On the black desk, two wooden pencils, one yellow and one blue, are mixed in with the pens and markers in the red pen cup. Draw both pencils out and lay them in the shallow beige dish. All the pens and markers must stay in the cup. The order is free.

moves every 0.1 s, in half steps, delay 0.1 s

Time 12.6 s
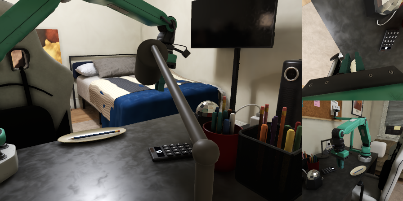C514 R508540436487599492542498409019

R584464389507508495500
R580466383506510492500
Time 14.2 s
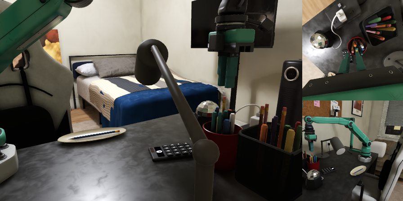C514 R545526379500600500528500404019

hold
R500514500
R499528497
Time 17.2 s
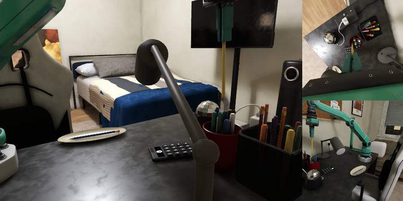C514 R542498379507600501527499404006

R440500571503496488500
R430512586504496487500
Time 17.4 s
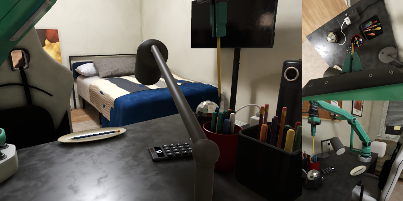C514 R539496383510600501528499404006

R423516601505496485500
R419516610508496484500
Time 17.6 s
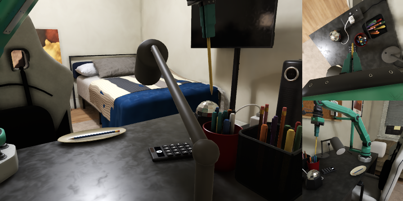C514 R534497389513599502529498404006

R418514616510496485500
R414512619511496485500
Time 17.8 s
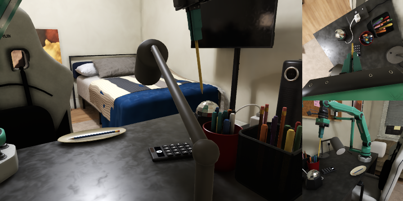C514 R528498397518598504530499405006

R411512617511496485500
R404514614512496488500
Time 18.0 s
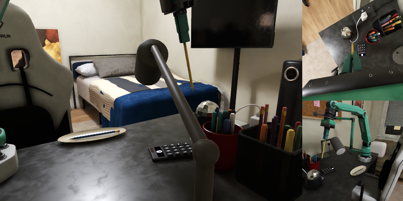C514 R521499406522597507531500405006

R396518601511494490500
R386524585512494493500
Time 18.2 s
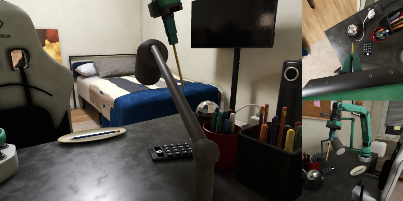C514 R514500415525596511532502405006

R380532560
R375542534507498499500
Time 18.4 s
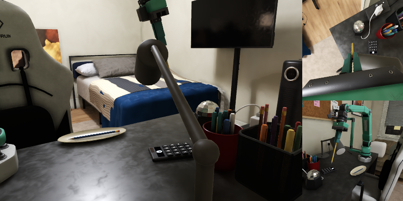C514 R506502422528595514533504406006

R375552502505498504500
R376560476502500505500
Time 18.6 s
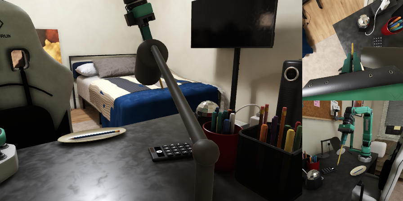C514 R497505426528594517534507406006

R378564457498500508500
R382568446498502508500
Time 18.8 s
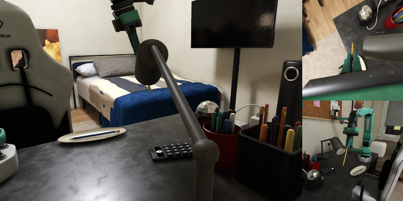C514 R487509425527595518534508406006

R388570442496502509500
R395572441497500507500
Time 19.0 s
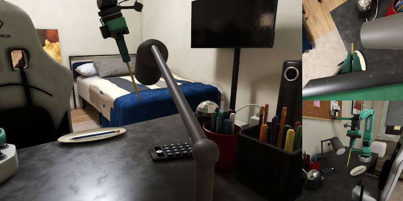C514 R477514421526595517534508406006

R407572449497500507500
R423570457497498505500
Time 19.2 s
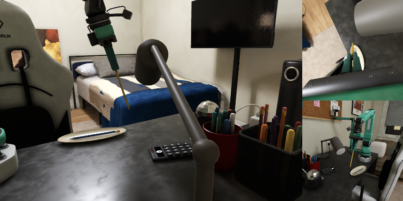C514 R469520416524596516533508406006

R446562470
R465552481
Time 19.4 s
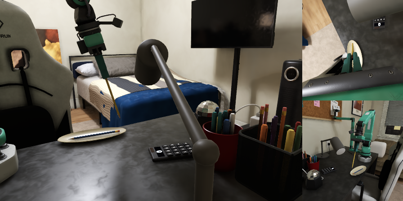C514 R462525413522596516534508406006

R483536490499500502500
R493520497
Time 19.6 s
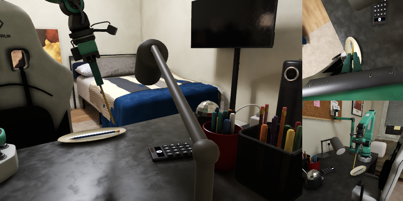C514 R459530411522596515534507406006

hold
hold
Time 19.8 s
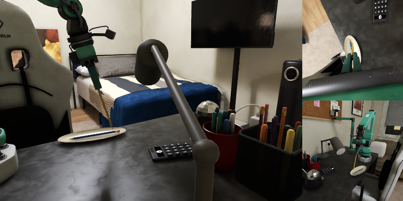C514 R458532410521597515534507406006

hold
R498512499
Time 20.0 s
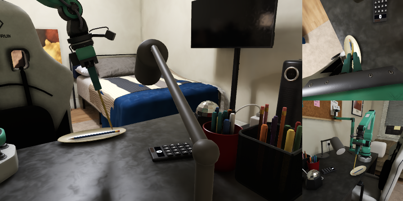C514 R458533410521597515534507406006

R496522498
R496530498
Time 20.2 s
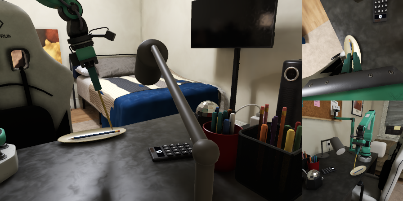C514 R458533410521597515534507406006

R495530497
R493522497
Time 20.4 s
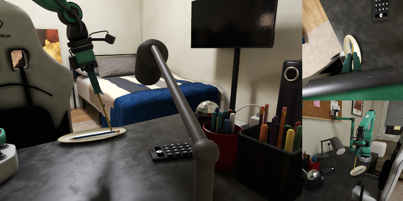C514 R457536410521597515534507406006

R487514496
R481510493499500502500
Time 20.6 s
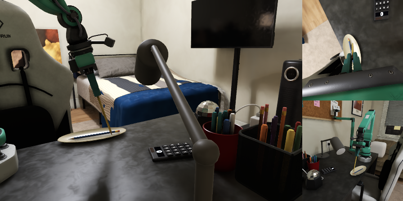C514 R457538410521597515534507406006

R473508492
R461512488497500505500
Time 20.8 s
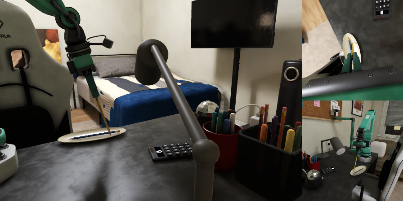C514 R455538409521597515534508406006

R451516486496500509500
R437524483491500514500
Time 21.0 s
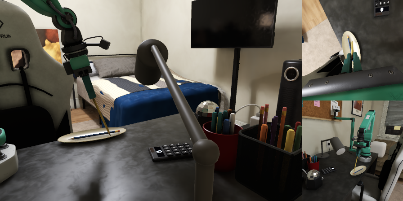C514 R453539408520597515534507406006

R428534483488500521500
R423548485482498524500
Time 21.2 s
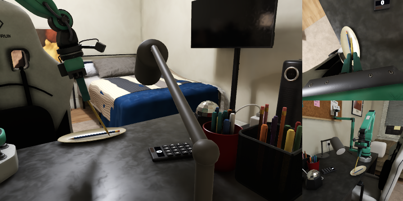C514 R448541407517598513533507406007

R422560487477498529500
R429572491475500530500
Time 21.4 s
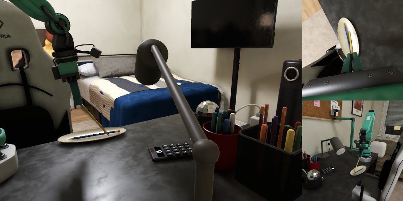C514 R442544406510599508533505406007

R441582494473500529500
R453590495474500527500
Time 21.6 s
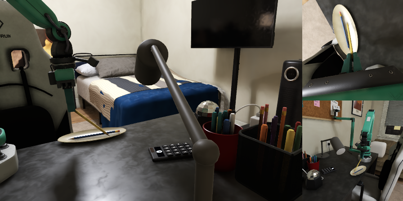C514 R436550405502600502533501406007

R467594495476500522500
R479586492481502516500
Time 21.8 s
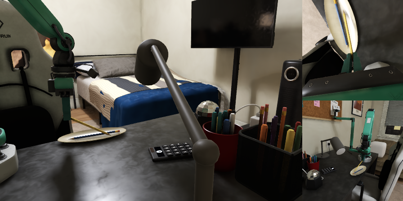C514 R432557405494600494534496406007

R488572492489502510500
R495556493493500505500
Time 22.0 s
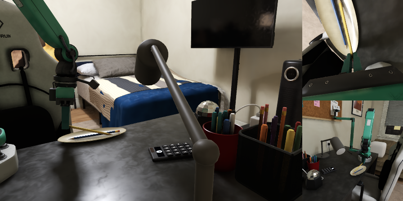C514 R431564404490599489533493406007

R496542494496500503506
hold
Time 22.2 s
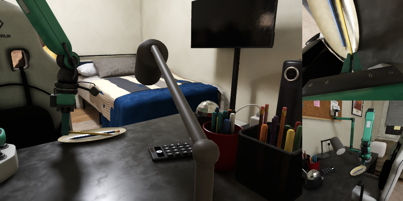C514 R430568404489599488533492406006

hold
hold
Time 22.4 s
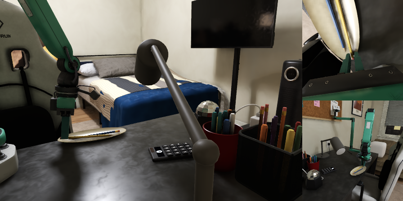C514 R430570403488598487533492406013

hold
hold
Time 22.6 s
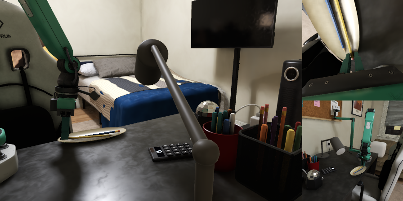C514 R430571403488598487533492406013

hold
hold
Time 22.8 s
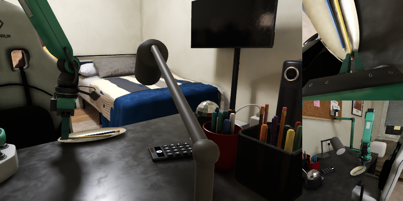C514 R430571403488598487533492406013

hold
R500484500500500500503
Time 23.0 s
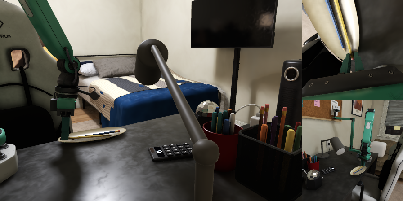C514 R430571403488598487533492406013

R500466500500500500524
R502442501
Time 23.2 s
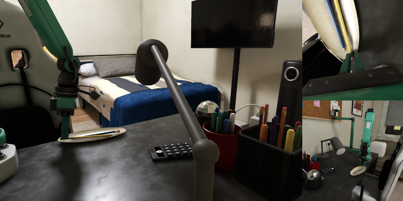C514 R430570403488598487533492406013

R500424500500500500540
R500406500500500500526
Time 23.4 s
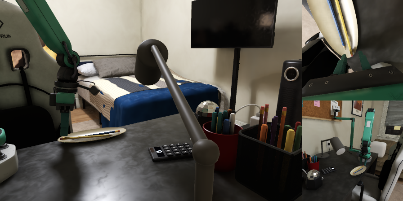C514 R430565403488598487533492406047

R500396500500500500526
R500396500
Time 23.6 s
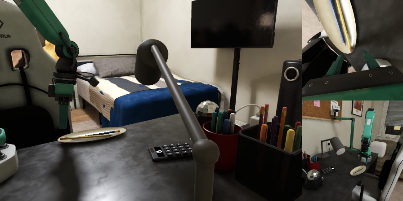C514 R430558403488599488533492406073

R498406499
R500422500
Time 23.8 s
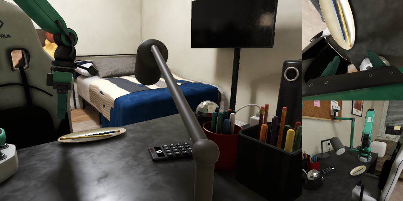C514 R430549404488599488533492406082

R500440500
R500462500
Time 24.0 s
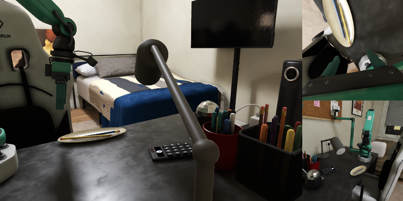C514 R430543403488599488533492406082

hold
R500492500
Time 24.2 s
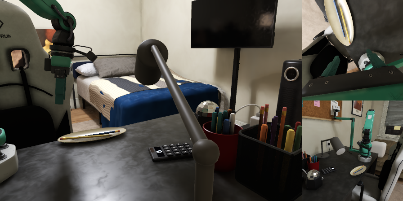C514 R430540403488599488533492406082

hold
hold
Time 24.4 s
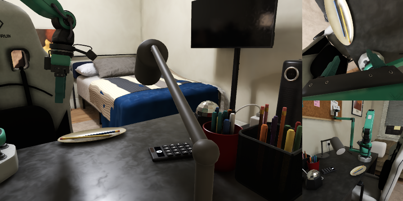C514 R430540403488599487533492406082

hold
hold
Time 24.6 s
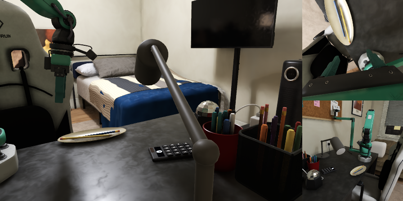C514 R430539403488599487533492406082

hold
hold
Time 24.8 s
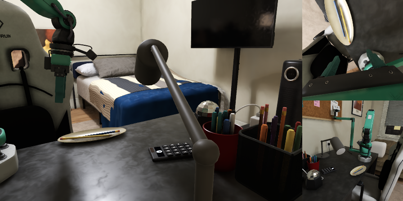C514 R430539404488599487533492406082

hold
hold
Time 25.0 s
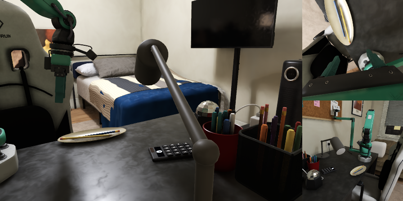C514 R430539404488599487533492406082

hold
hold
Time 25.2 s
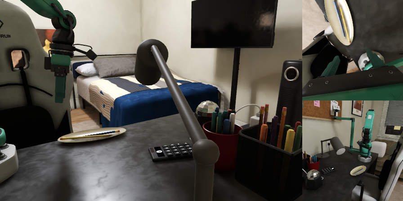C514 R430539404488599487533492406082

done
